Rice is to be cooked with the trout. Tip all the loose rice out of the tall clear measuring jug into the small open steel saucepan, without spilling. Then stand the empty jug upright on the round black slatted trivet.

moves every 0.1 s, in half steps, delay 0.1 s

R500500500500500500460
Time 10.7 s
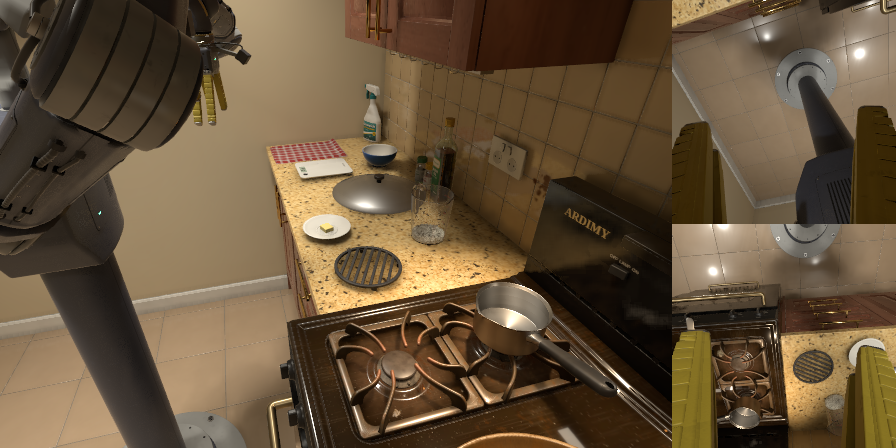C531 R435540408500600500495500600110e456513331 L427561479500600500506500400110e418523562

R502502500505500505460
R506506501512500514460
R512512502516500521500
R515514505522500526500
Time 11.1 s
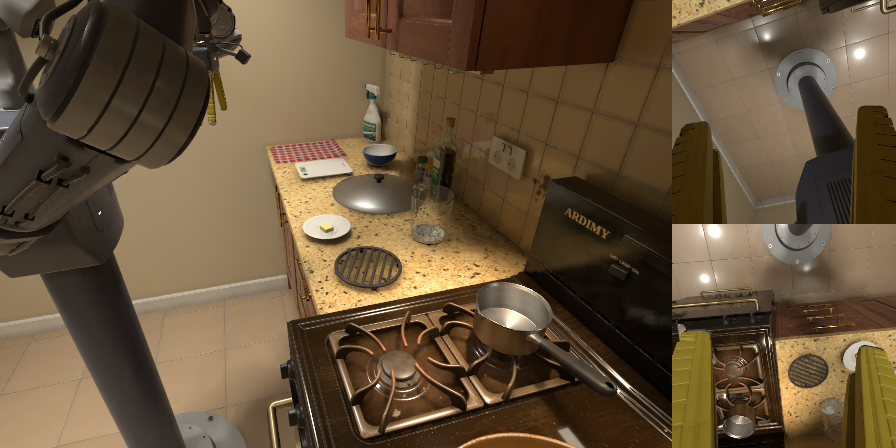C531 R436541408491599507495492600102e458520328 L427561478500600500506500400110e418523562

R515514507523500529460
R517514507523500529460
R521516510523502531460
R521516510523502531460
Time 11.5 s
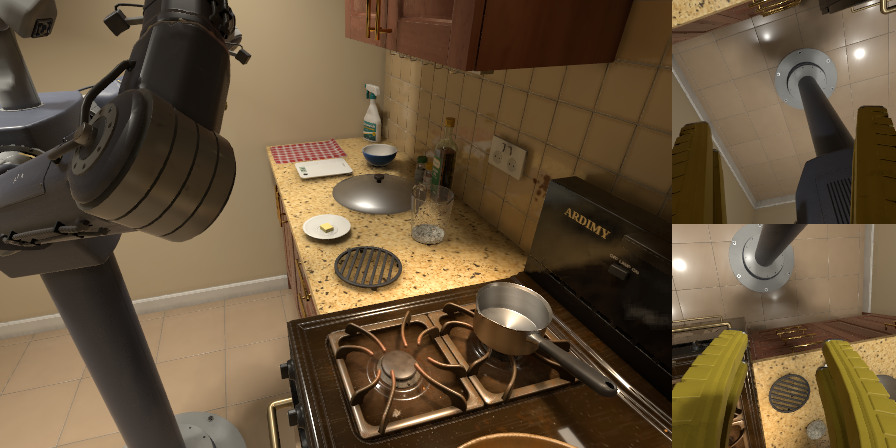C531 R439544409473594522498476597057e461531323 L427561479500600500506500400110e418523562

R524516513523504531500
R525518517520504532500
R527518519520506532500
R527520519520506532500
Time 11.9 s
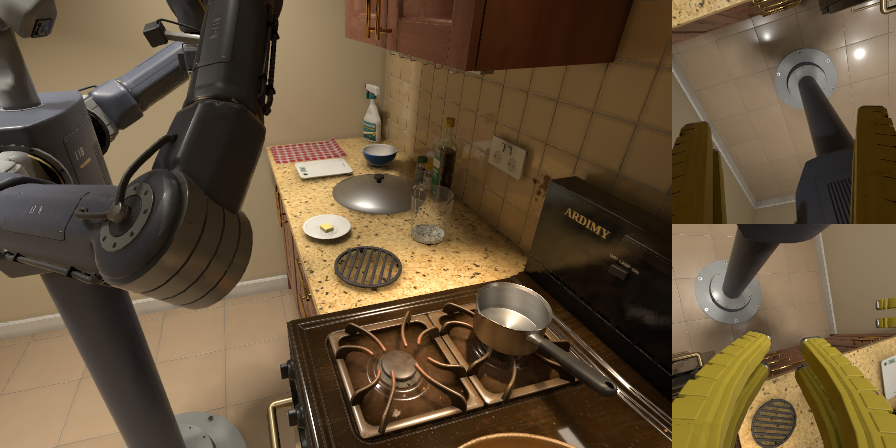C531 R445548413451578539510460591025e464550319 L427561479500600500506500400110e418523562

R531520522520508532500
R534522527518510532500
R535522531517512532500
R537524533516512534500
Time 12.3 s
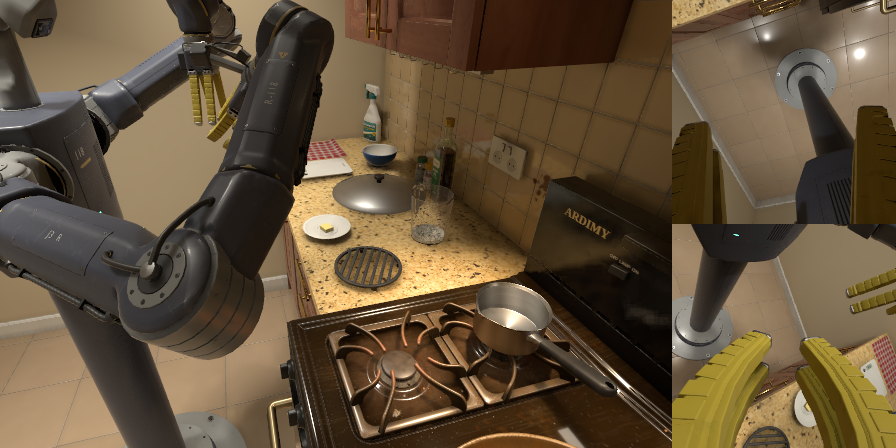C531 R452552419437557553527453584025e465564318 L427561479500600500506500400110e418523562

R540526536516514534500
R544528539515516531500e500554502
R543528543513520529500
R544530547513522529500
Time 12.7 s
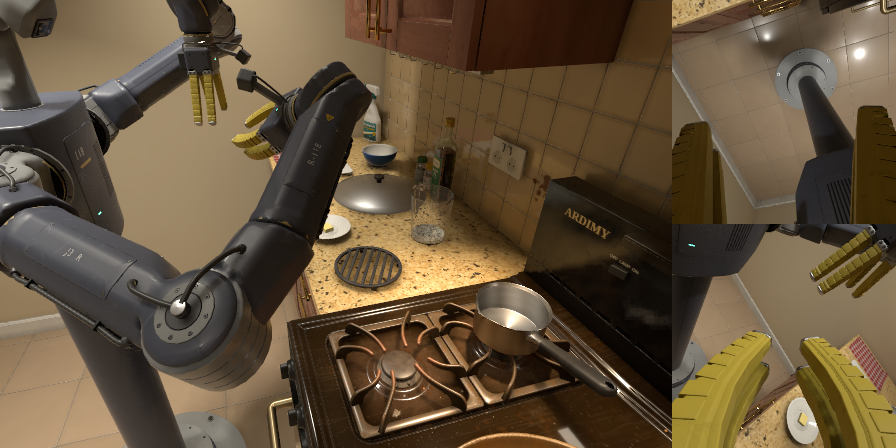C531 R461558427433535565548453574025e465576320 L427561478500600500506500400110e418523562

R546534549513524529500
R547536551511526528500
R545536553509528526500
R547536555508530524500
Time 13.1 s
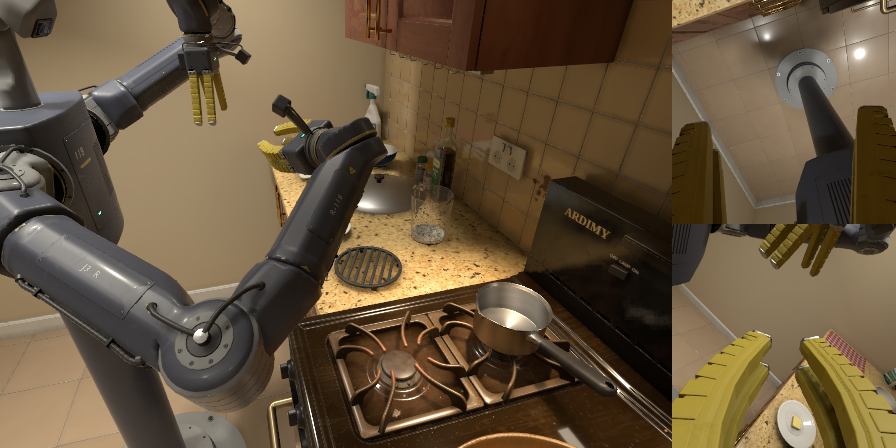C531 R471566438441516579569460560025e465588322 L427561479500600500506500400110e418523562

R547536555506530523500
R545538555506532521500e495538507
R545540555505534519500
R543538553505536519500
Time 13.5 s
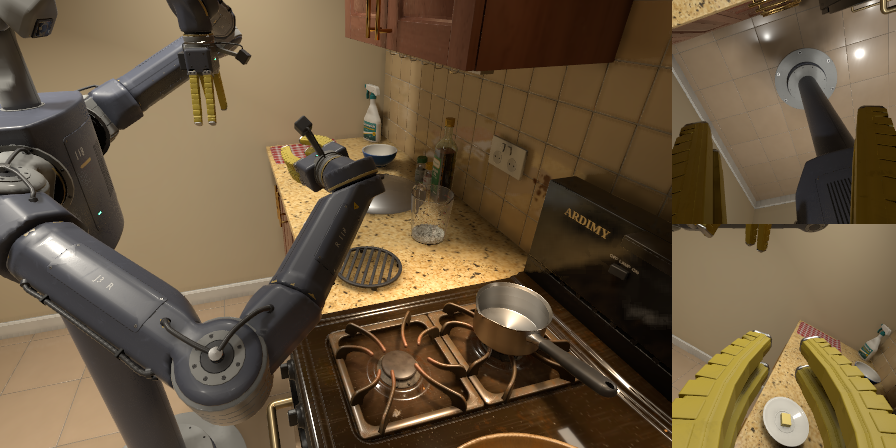C531 R481574450459504591587471540025e464597325 L427561478500600500506500400110e418523562

R543538555503536517500
R543540555503536515500
R541540552501538514500
R539540552501538514500
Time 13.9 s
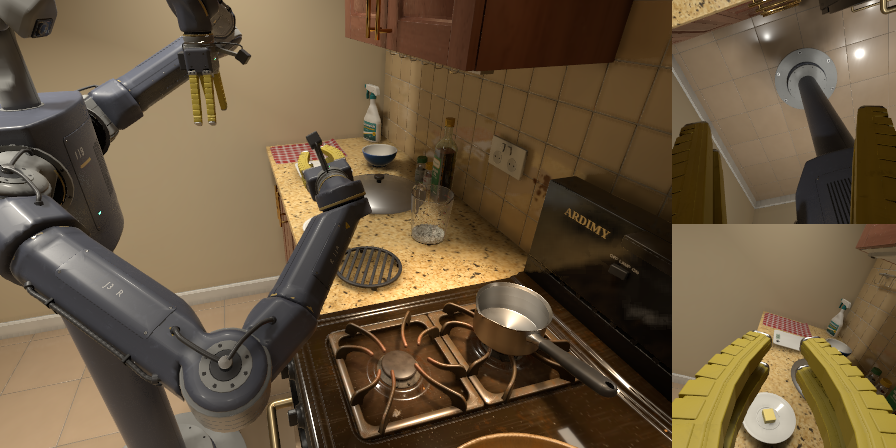C531 R491583462484498599597482515025e464603328 L427561479500600500506500400110e418523562

R537538552502538513500
R537540552500538510500
R536538549500538510500
R534536547501538508500e543404530
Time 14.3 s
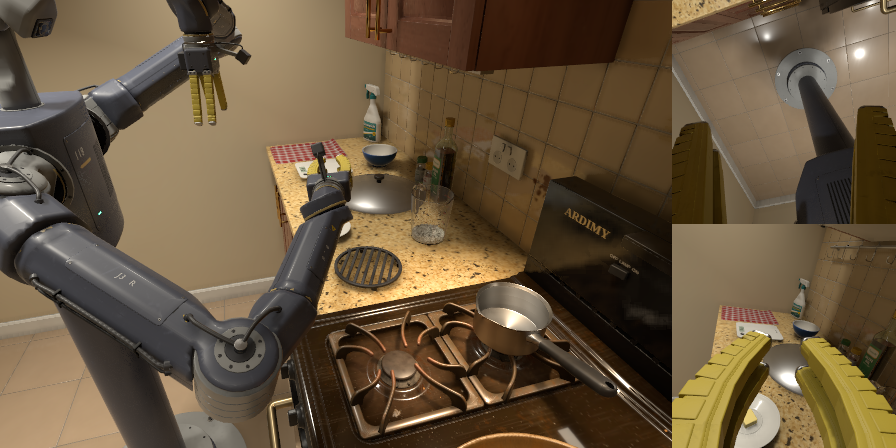C531 R499591473512497599599491488025e468598332 L427561478500600500506500400110e418523562

R534538545501540508500e544404547
R539540544499540508500
R537540543497540508500
R535540543497540508500
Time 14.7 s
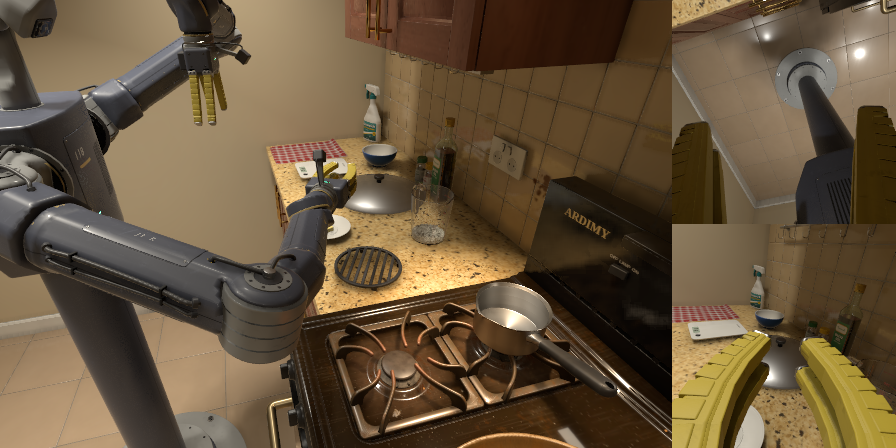C531 R506600483539498592592498461025e476585344 L427561478500600500506500400110e418523562

R533540543497540506500
R533540543497540506500
R533540543497540506500
R531540542497540504500
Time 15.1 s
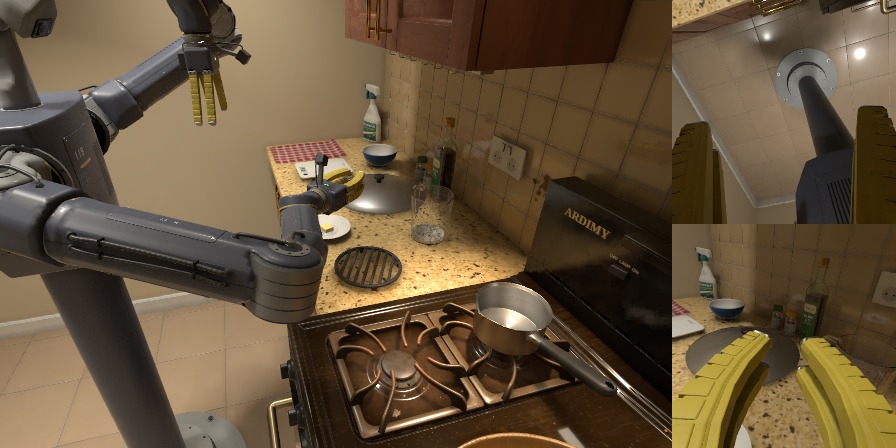C531 R513608491561501579579501439025e479588357 L427561479500600500506500400110e418523562

R531540540497540504500
R531538540497540504500
R531538540497540504500
R531538540500540502500
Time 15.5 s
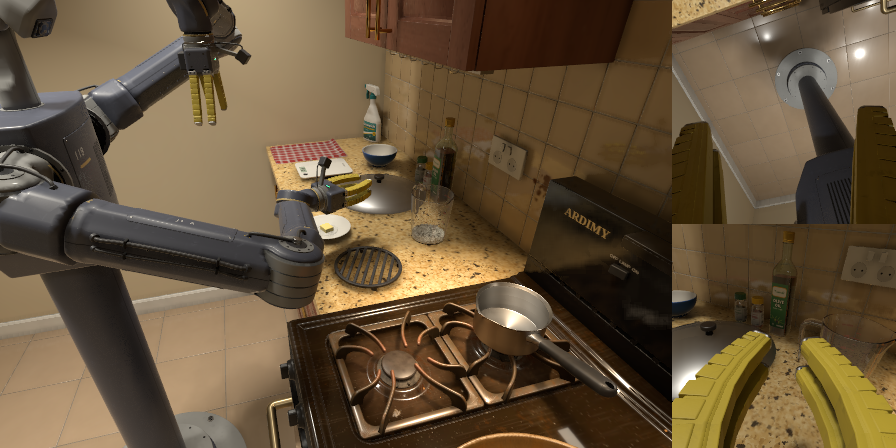C531 R521618500583505555555502417025e477602382 L427561479500600500506500400110e418523562

R534540539500540502500
R536540537498540502500e465546612
R540542538498540502500e460534615
R546544539498540500500
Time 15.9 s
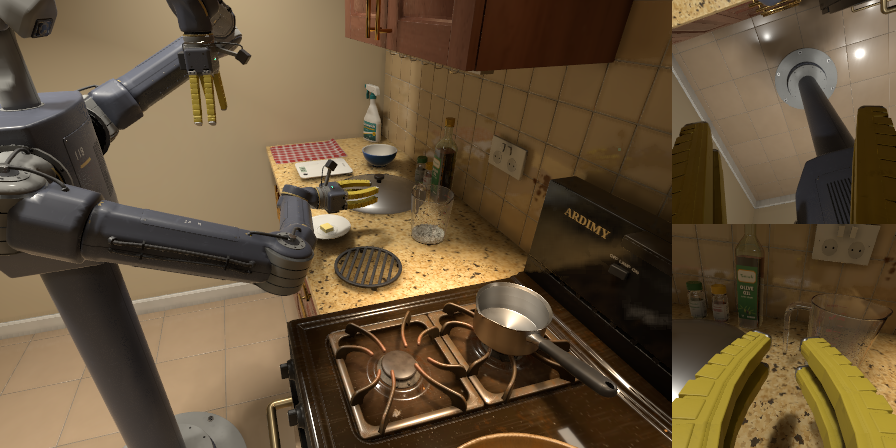C531 R529627508595507529529501404025e470612405 L427561478500600500506500400110e418523562

R551540532498532500500
R557530523498520500500
R559520513
R557512511500502500500
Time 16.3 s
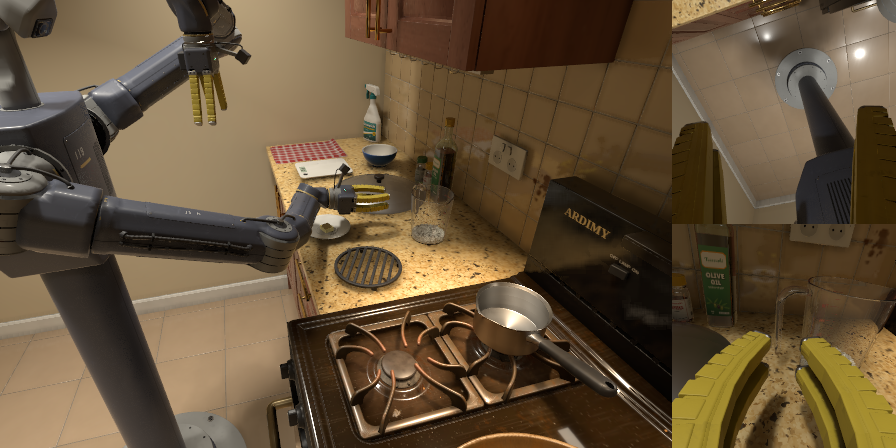C531 R541635513599507513513500401025e463613424 L427561478500600500506500400110e418523562

R541504508
hold
hold
R502496500
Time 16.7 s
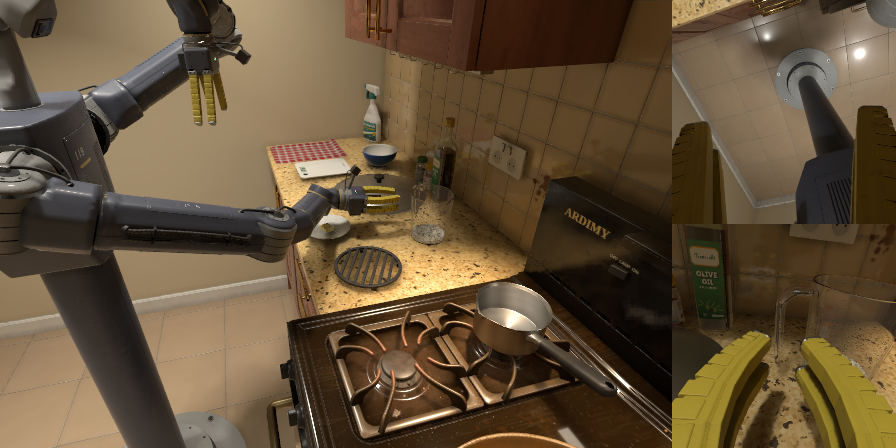C531 R546636514599507512513500401025e462611427 L427561479500600500506500400110e418523562

hold
hold
R513496506500498500500
R528492511
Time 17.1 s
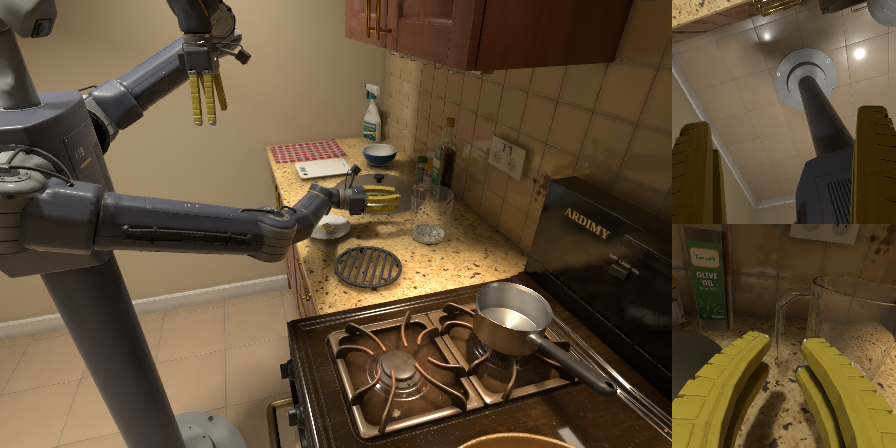C531 R547635515599507513513500401025e462611427 L427561478500600500506500400110e418523562

R538492515500496500500
R542494514
R543494510500496500500
R539498509
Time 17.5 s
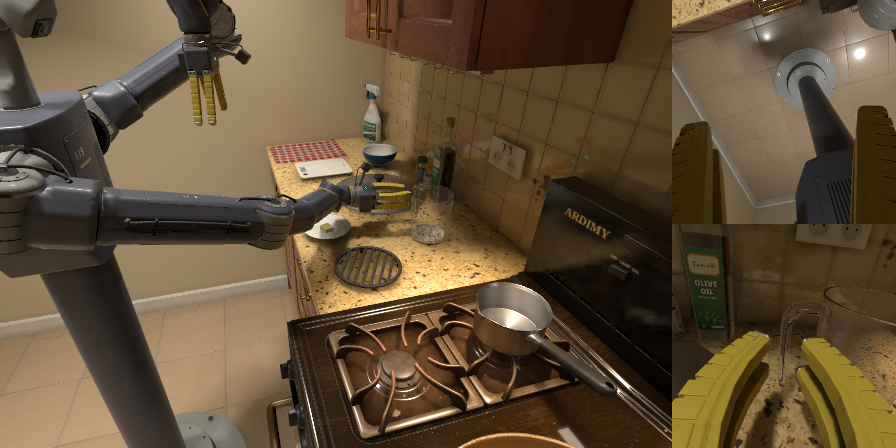C531 R555634517599507515515500401025e461607433 L427561478500600500506500400110e418523562

R533498506
R527498507
R524500504
R518500503
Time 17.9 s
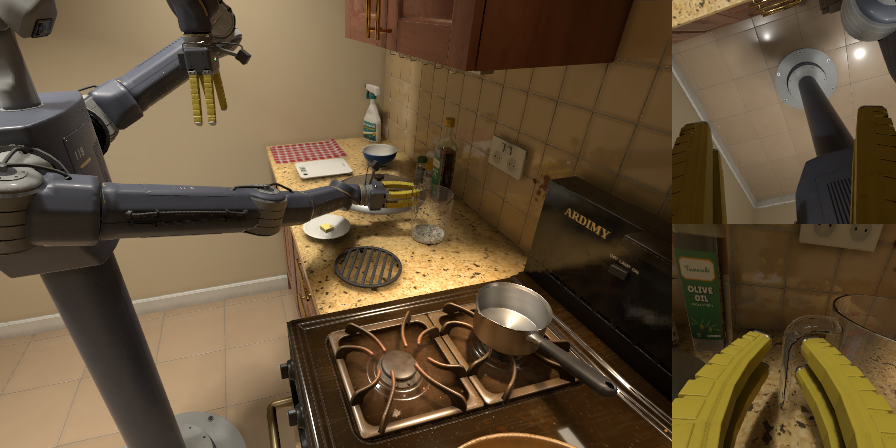C531 R562634519598507516516500401025e455603443 L427561478500600500506500400110e418523562

R508498501
hold
hold
hold
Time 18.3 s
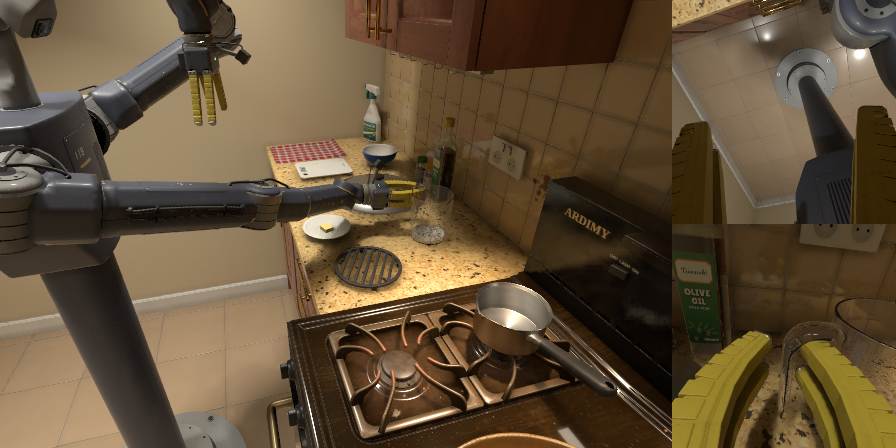C531 R563633519598507516516500401025e454603445 L427561478500600500506500400110e418523562

R502502498500500500475
R505502497
hold
hold
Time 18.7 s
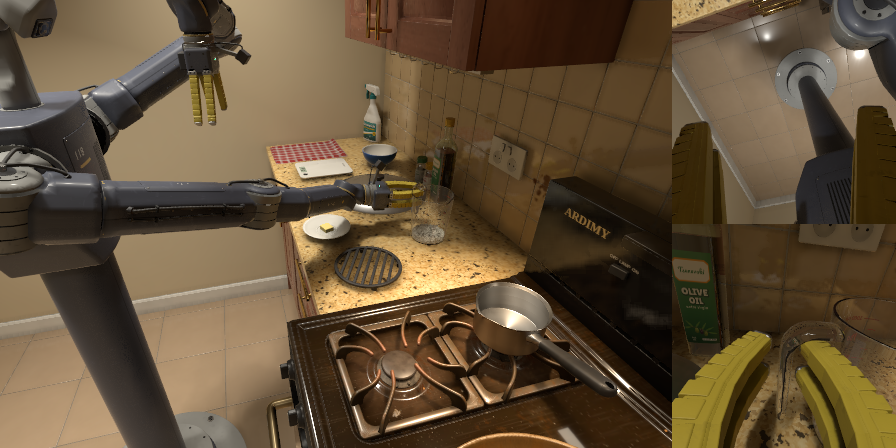C531 R564634519598507516516500401016e453603446 L427561479500600500506500400110e418523562

hold
hold
hold
hold
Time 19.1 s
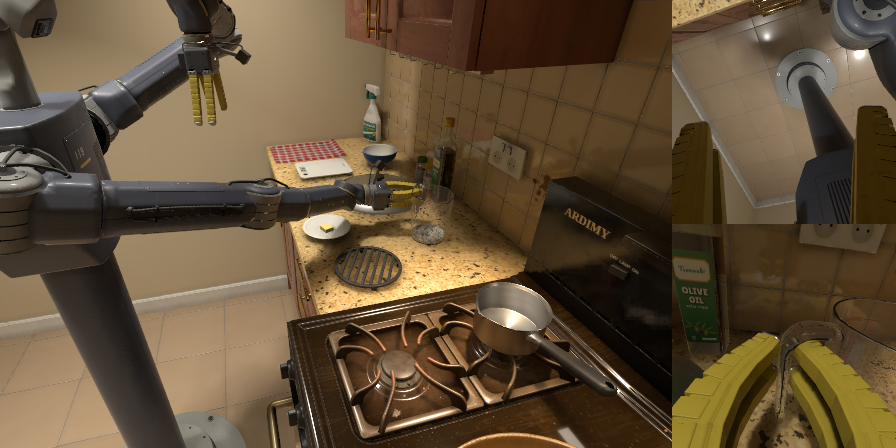C531 R564634519598507516516499401008e453603446 L427561478500600500506500400110e418523562

hold
R500492500
R500484500
R500478500
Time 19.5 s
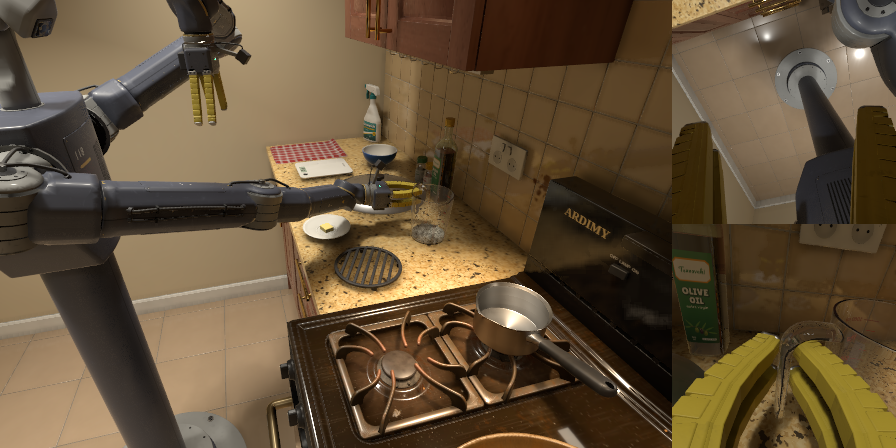C531 R564633518598507516516500401008e455603444 L427561479500600500506500400110e418523562

R498476502
R500474500
R502474498
R500476500
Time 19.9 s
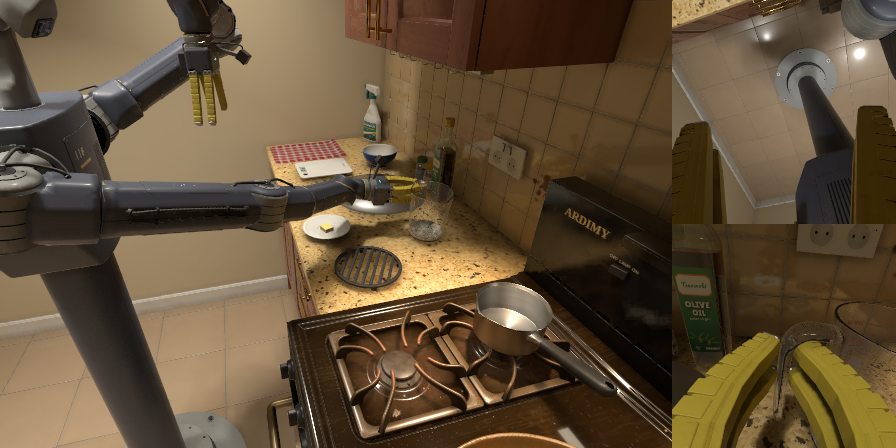C531 R564628519598507516516503401008e458601441 L427561479500600500506500400110e418523562

R498474500492500497500
R500476498
R500478498
R500486502494500499500
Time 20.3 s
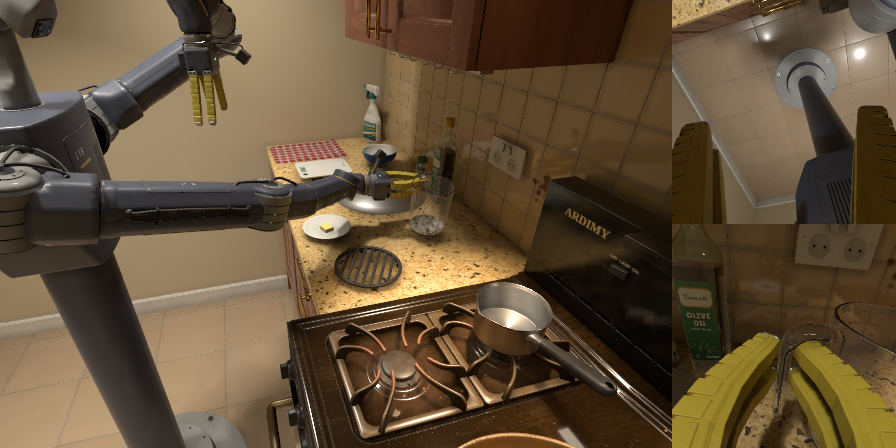C531 R564624518598507516516501401008e460599438 L427561479500600500506500400110e418523562

hold
hold
hold
R493478495492500499500e518488479
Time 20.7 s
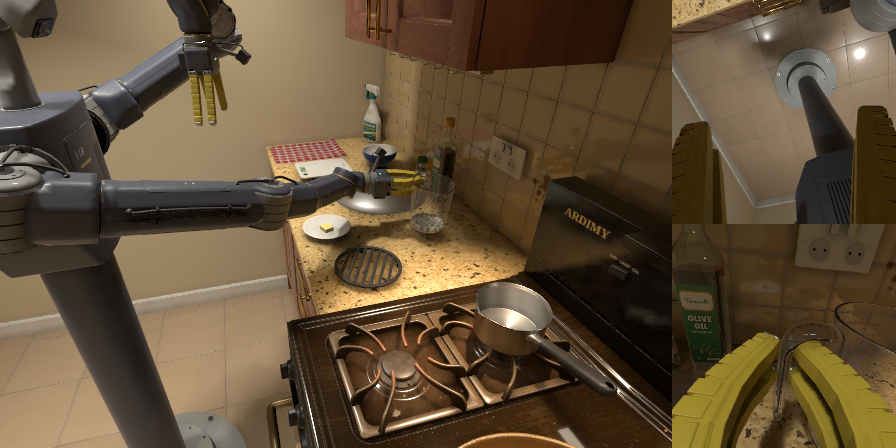C531 R564624519598507516516501401008e460599439 L427561479500600500506500400110e418523562

R486458489e532480457
R483438481e541478445
R482432474e540478438
R483420462502500498500e542476428
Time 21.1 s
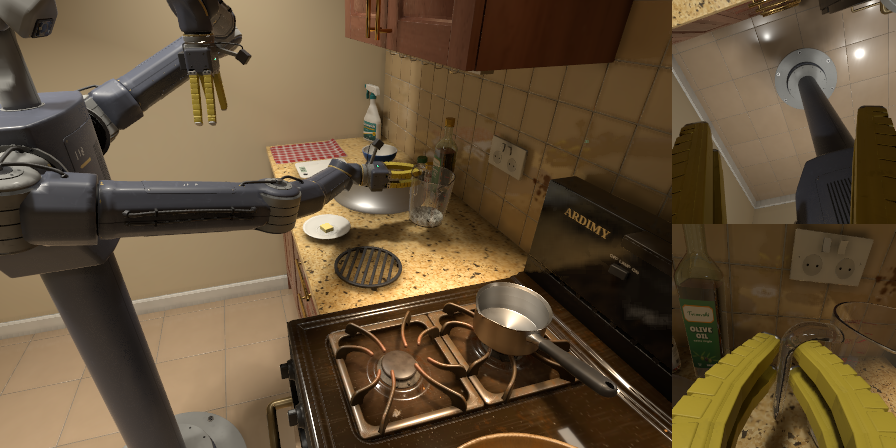C531 R560613515598508516516500401008e468595427 L427561479500600500506500400110e418523562

R485414450511500498500e541478422
R489414439516500501500e536482417
R495416430518502501500e532484416
R498420422522502502500e528486414
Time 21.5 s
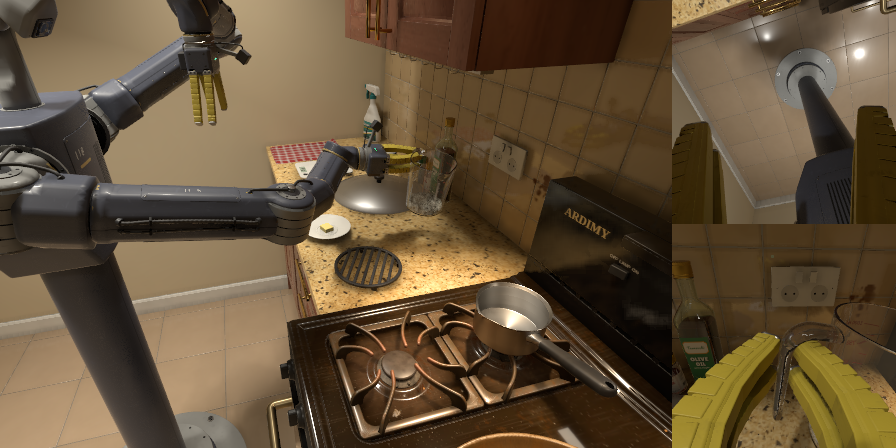C531 R558596503598507517515514402008e476592410 L427561479500600500506500400110e418523562

R503428417524502502500e522490413
R509436410526502505500e518496412
R511444406528500505500e513498409
R514452403529500505500e509500408
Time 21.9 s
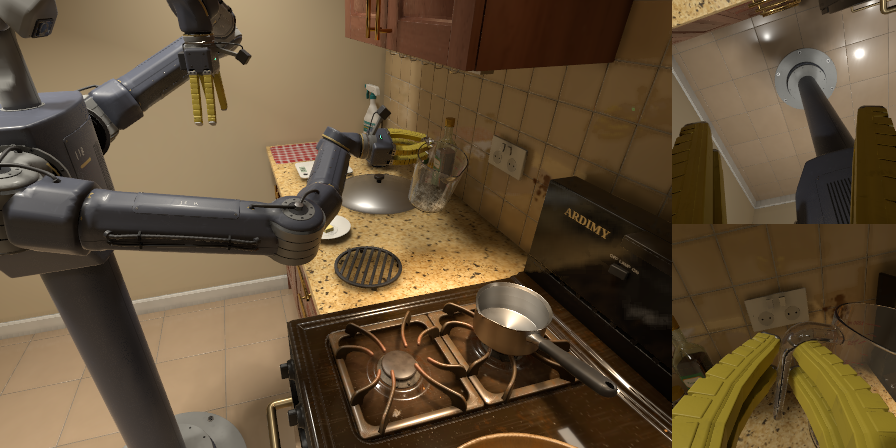C531 R559584487598508518514533407008e479591396 L427561479500600500506500400110e418523562

R518458402529502505500e504500411
R521464400529502505500e500502413
R521472400529502505500e496504412
R523480398529502505500e492508413
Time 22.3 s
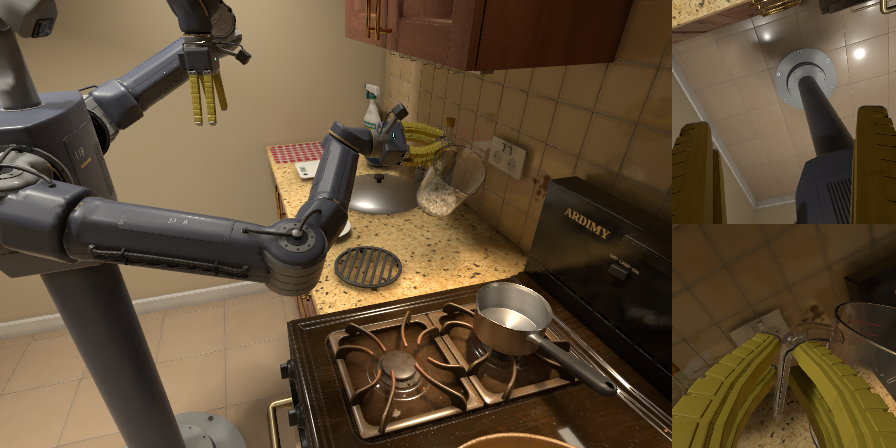C531 R563576463598509520511558419008e480592372 L427561479500600500506500400110e418523562

R527484399529502505500e487508414
R529490400531500506500e485508416
R529496400531500506500e480510419
R530502402531500506500e479512425
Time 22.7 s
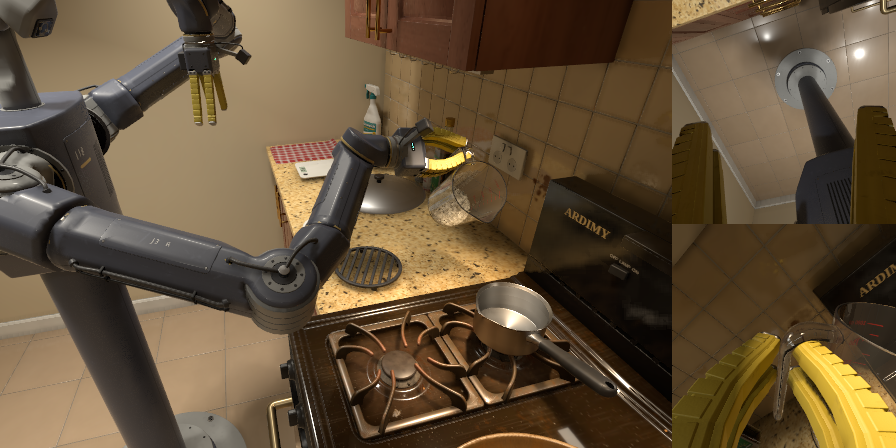C531 R569574441597509522507577437008e477594354 L427561478500600500506500400110e418523562

R531506408531502506500e478512433
R530510416529502505500e478512445
R525512429525500507500e480512454
R521510443520500504500e484510465
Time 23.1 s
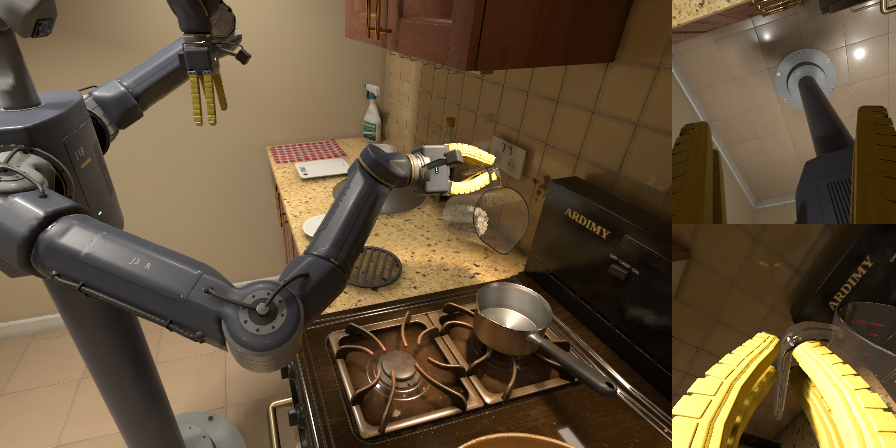C531 R576577423597509524502590456008e472597341 L427561478500600500506500400110e418523562

R516508456516502503500e488508475
R508504477510502502500e494504489
Re499500496
hold
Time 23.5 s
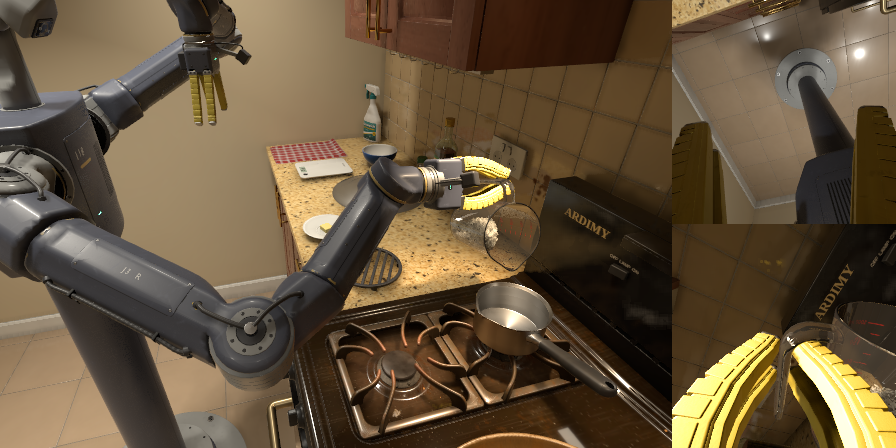C531 R578578417597509524501593463008e470599338 L427561478500600500506500400110e418523562

R498496502502500500500
hold
R500498500502500500500
hold
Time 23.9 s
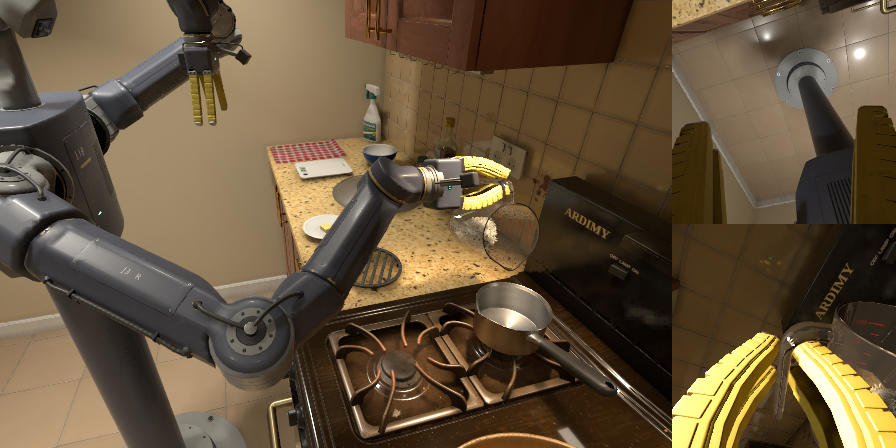C531 R578578417597509524501593464008e470599338 L427561479500600500506500400110e418523562

hold
hold
hold
R502498490510500502500
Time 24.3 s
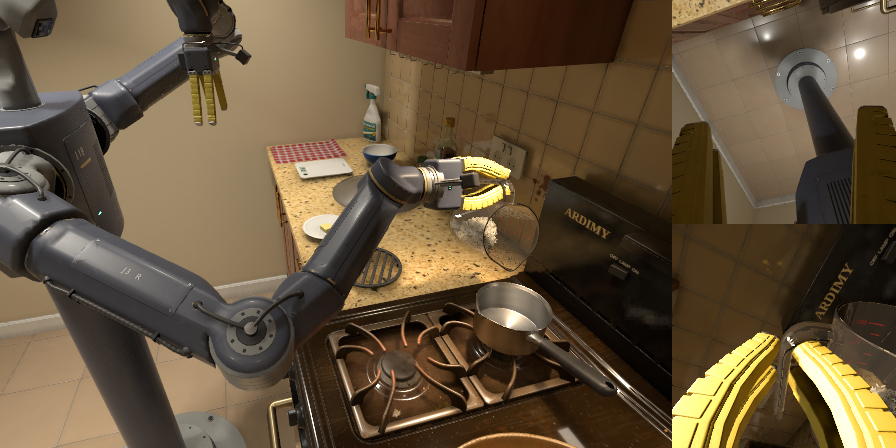C531 R578579417597509524501593464008e470599338 L427561479500600500506500400110e418523562

R504502478520500504500
R506504467526500505500
R507502463528498505500
R510500459532498504500
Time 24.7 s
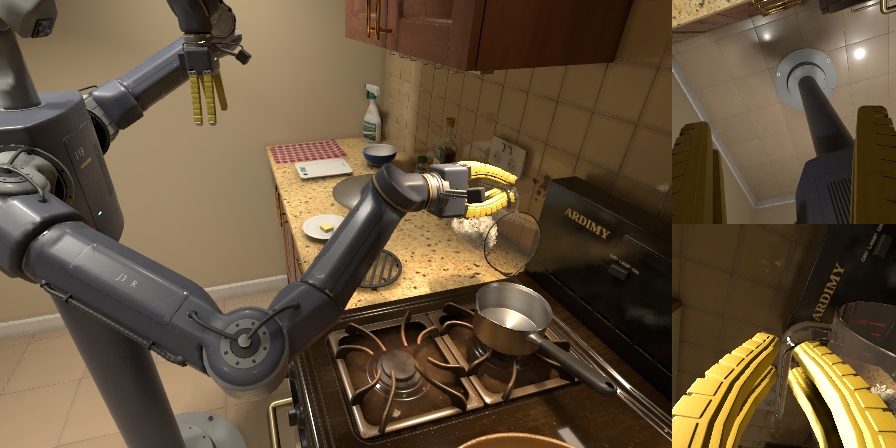C531 R580580411596508526497598481008e468602334 L427561479500600500506500400110e418523562

R510498457534500504500
R509496461529500505500
R508492467526500505500
R507492471524500504500
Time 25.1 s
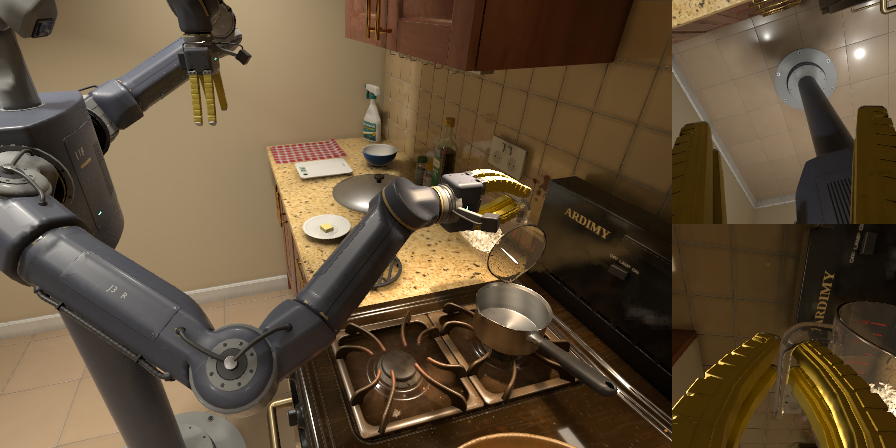C531 R582580403596505528494600503007e465604331 L427561479500600500506500400110e418523562

R507496475522500504500
R506496479518500503500
R506494481518500503500
R506494481518500503500
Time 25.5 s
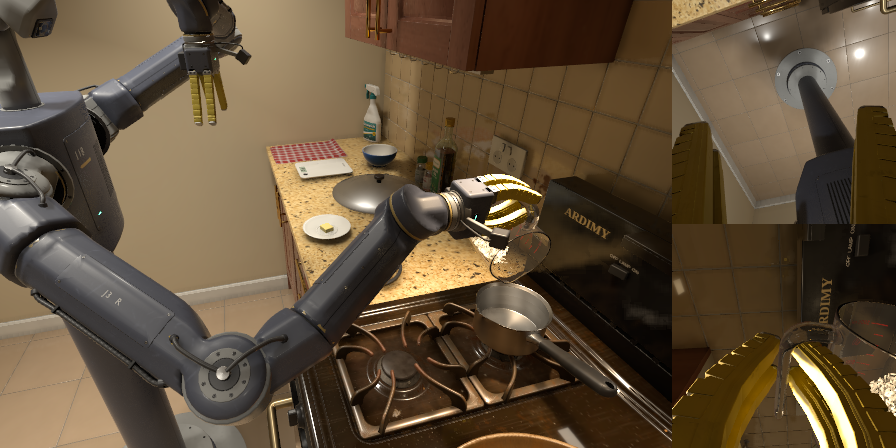C531 R583579398596504529492599514007e464605329 L427561478500600500506500400110e418523562

R506496481518500503500
R506498481516502503500
R505498483516502503500
R503498482517500505500
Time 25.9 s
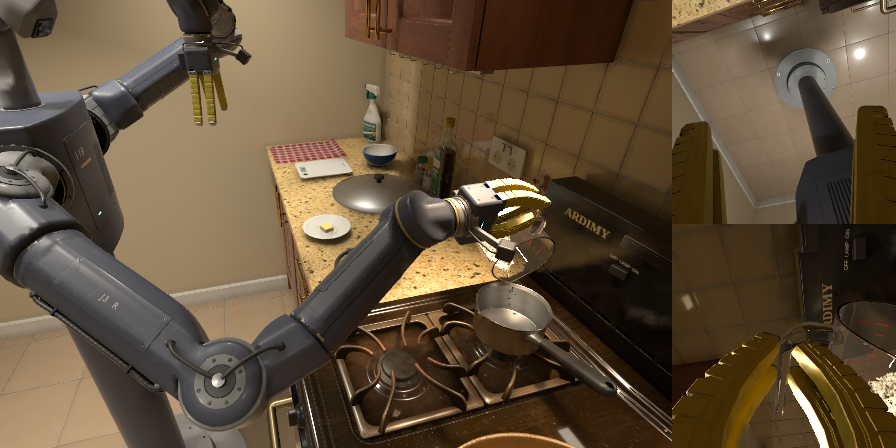C531 R585579394596503529490596526007e463606328 L427561479500600500506500400110e418523562

R504498480517500505500
R506496481518500503500
R506498481518500503500
R506500481516500503500
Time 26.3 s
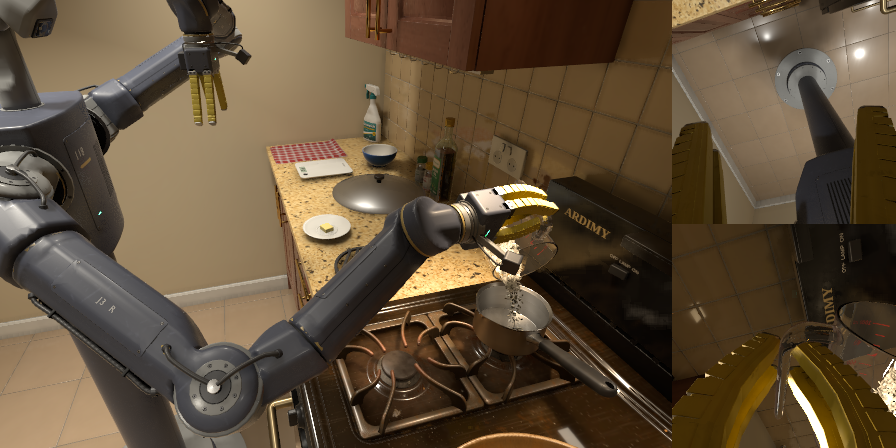C531 R586580390595502530487592536007e462607327 L427561479500600500506500400110e418523562

R504500480516500503500
R504500480517500505500
R504502480517500505500
R506504479518500503500
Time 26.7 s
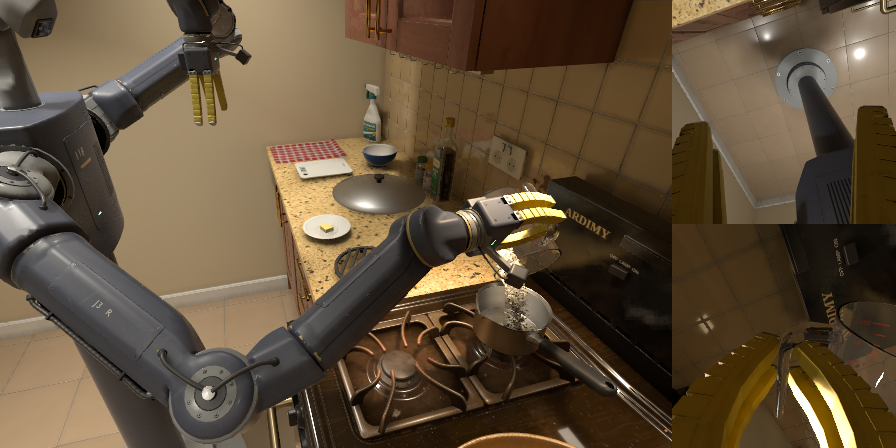C531 R587580385595501530484588545007e461608326 L427561479500600500506500400110e418523562

R506504477520502504500
R505506474521502506500
R505508474521500506500
R505508474522500504500
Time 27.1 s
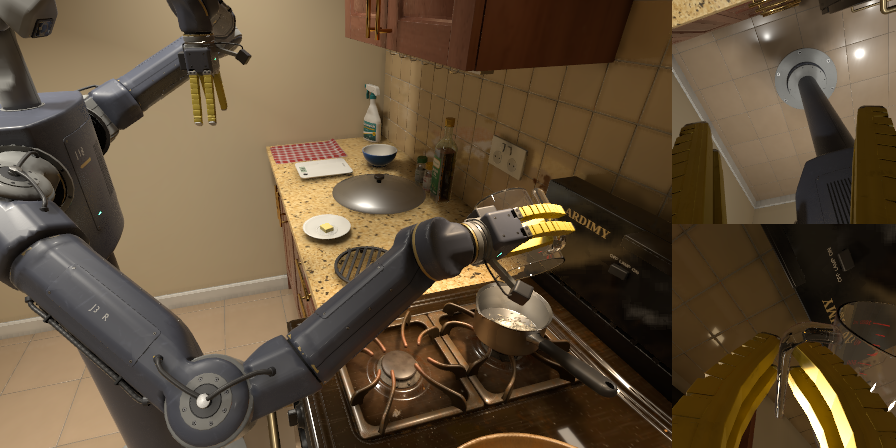C531 R589583380595500530482581556007e459609325 L427561479500600500506500400110e418523562

R504506476520500504500
R502502488514500503500
R501498496
hold
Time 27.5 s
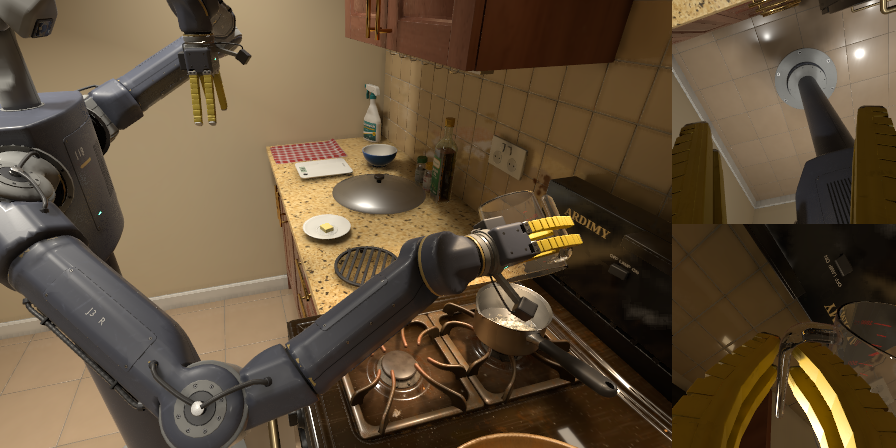C531 R589584377595499530481576562007e458610324 L427561479500600500506500400110e418523562

hold
hold
hold
hold
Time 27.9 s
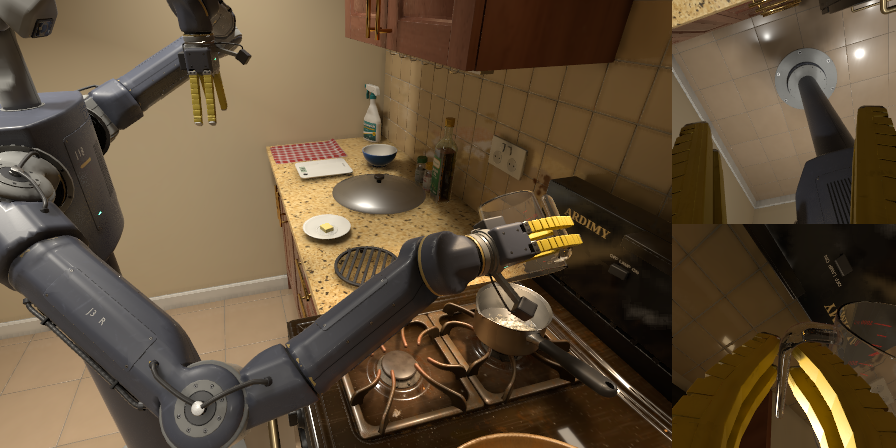C531 R589584377595499530481576562007e458610324 L427561479500600500506500400110e418523562

hold
R500496502
hold
hold
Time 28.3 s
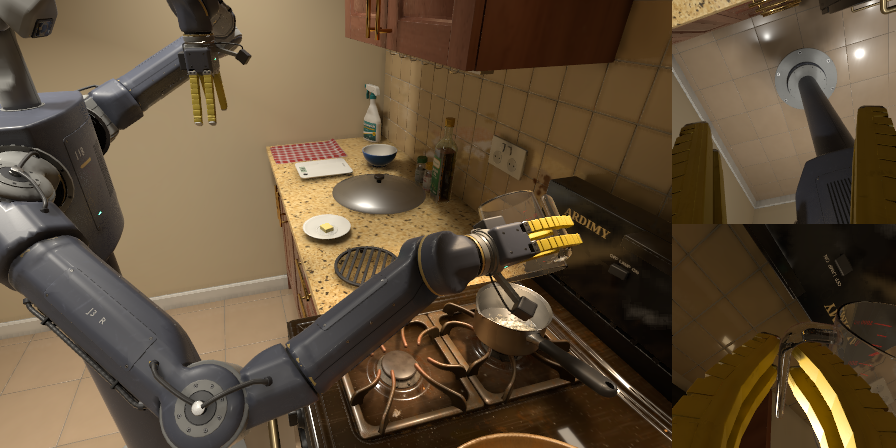C531 R589584377595499530481576562007e458610324 L427561479500600500506500400110e418523562

hold
R494488509498500500500
R488480520488498498500
R482474529483498495500
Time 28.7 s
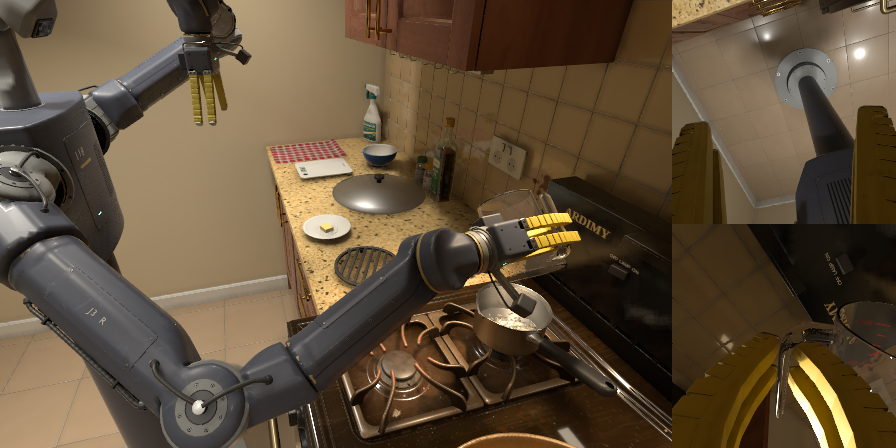C531 R588582379595500530482579558008e459609324 L427561478500600500506500400110e418523562

R478472532479498492500
R474468540475498491500
R471466546471498491500
R469468549470496488500
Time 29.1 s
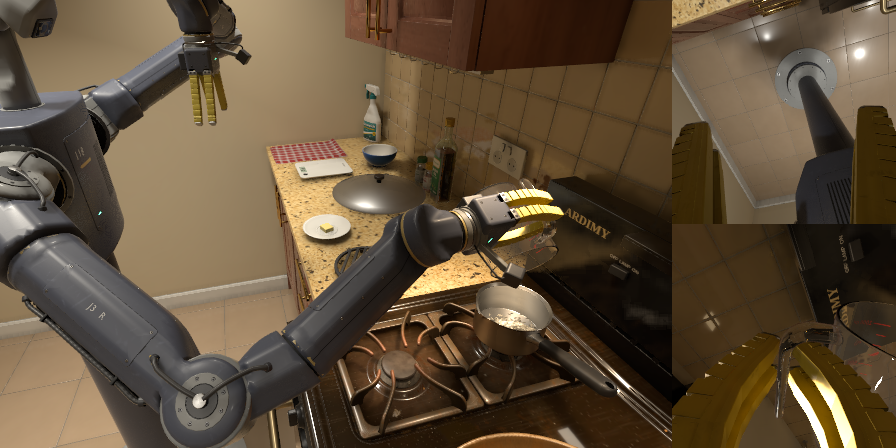C531 R583576388595500531487591539007e460606323 L427561478500600500506500400110e418523562

R466472553470496488500
R464474554468496488500
R463478558468496488500
R463480558470494488500
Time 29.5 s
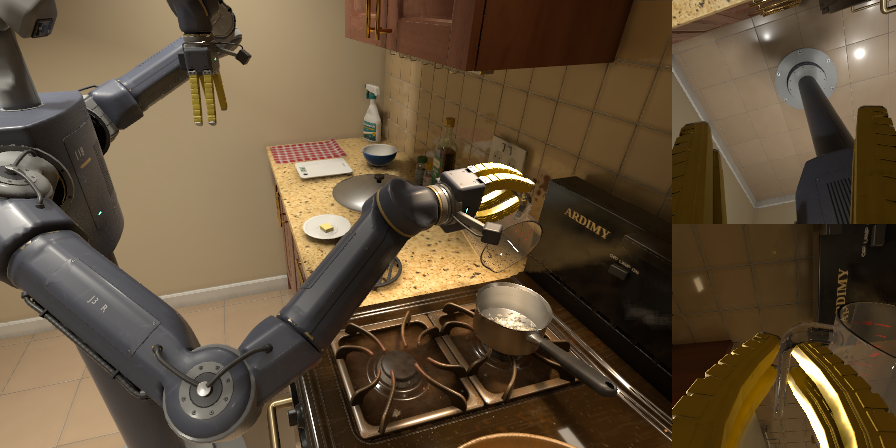C531 R575571399594499533496599513007e461603324 L427561479500600500506500400110e418523562

R460482562470492488500
R458486561468492486500
R456490561468490486500
R456494561468490486500
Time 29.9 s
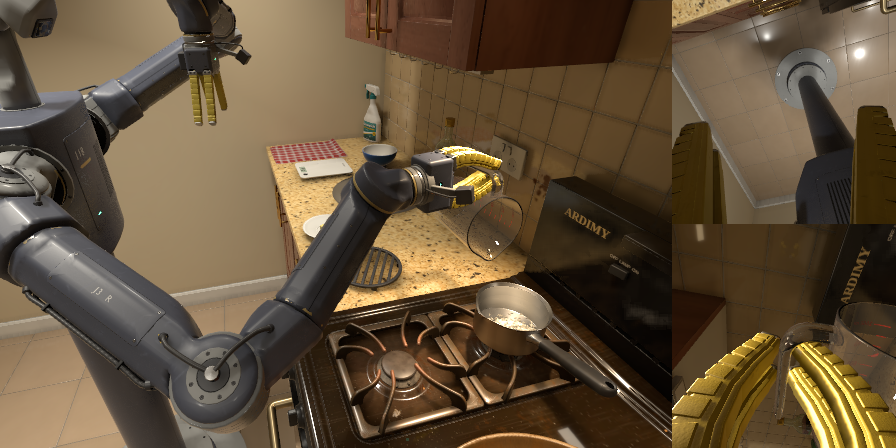C531 R566569413592499539506599487007e463600325 L427561479500600500506500400110e418523562

R457496559468490486500
R454502563468488484500
R452504560468486484500
R451508558470486486500
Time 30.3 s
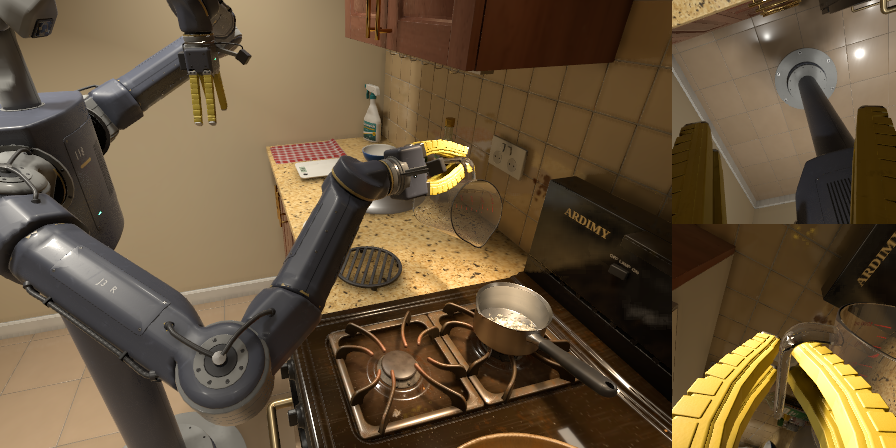C531 R556570426589499546520591465007e465597326 L427561479500600500506500400110e418523562

R449510558468486484500
R449514558468486484500
R449520556468484484500
R447522553469482482500
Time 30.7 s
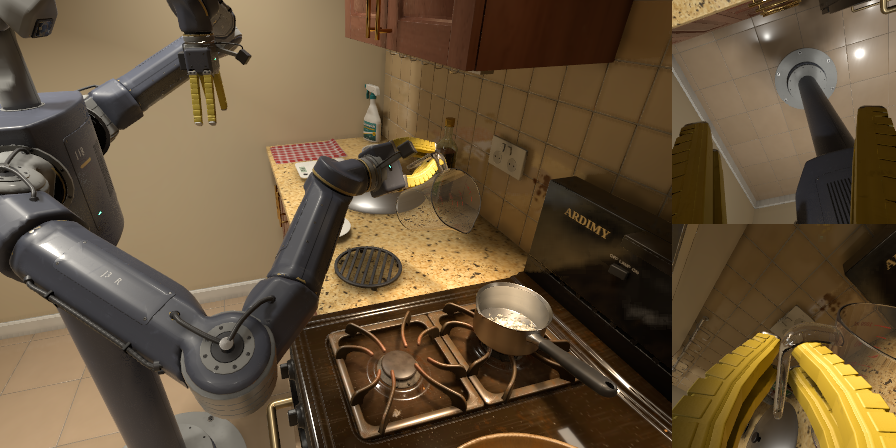C531 R545573438583501555534578447007e466595327 L427561479500600500506500400110e418523562

R446524551471484482500
R444530549471484480500
R444534549469482480500
R445536545469482478500
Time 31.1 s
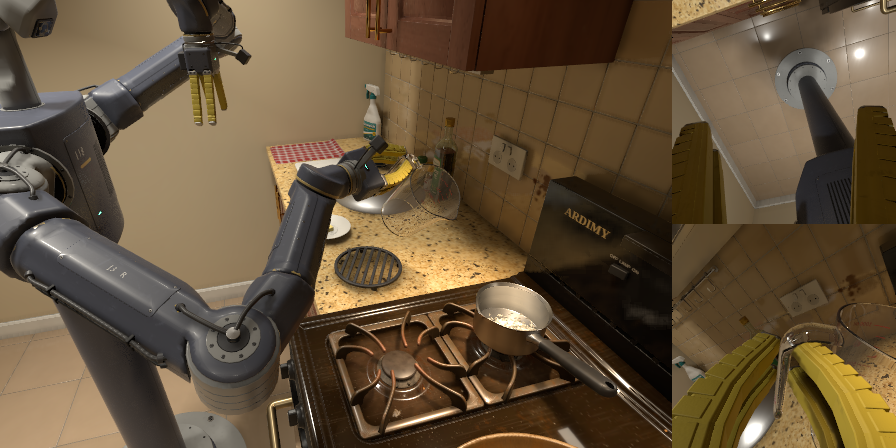C531 R533580449576503564551559437007e467594328 L427561479500600500506500400110e418523562

R443538542471482478500
R444544540472482476500
R444548540472482476500
R444554536474482475500
